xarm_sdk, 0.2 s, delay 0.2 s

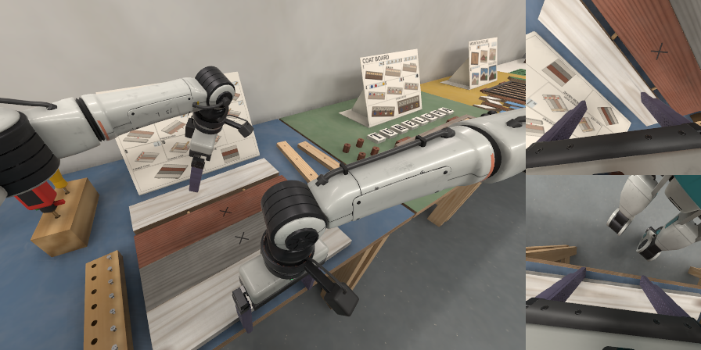R 307 -32 14, 0 0 -100, -52 85 0, 128. L 625 178 90, 22 34 -92, -97 4 -22, 128. Base. Head 0 40. Camera 155 0 458, 77 0 -64, 0 -100 0
right.set_servo_cartesian([307.0, -31.7, 13.7, 179.8, 0.2, -148.6])
right.set_gripper_position(848)
left.set_servo_cartesian([625.3, 178.3, 90.0, -166.4, 19.7, -87.8])
left.set_gripper_position(848)
base.move(0.0, 0.0, 0.0)
head.move(-0.1, 40.0)

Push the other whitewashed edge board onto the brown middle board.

right.set_servo_cartesian([307.0, -31.6, 13.7, 179.8, 0.2, -148.6])
left.set_servo_cartesian([637.3, 182.2, 79.1, -169.6, 23.2, -105.3])
left.set_gripper_position(850)
base.move(0.0, 0.1, 0.0)
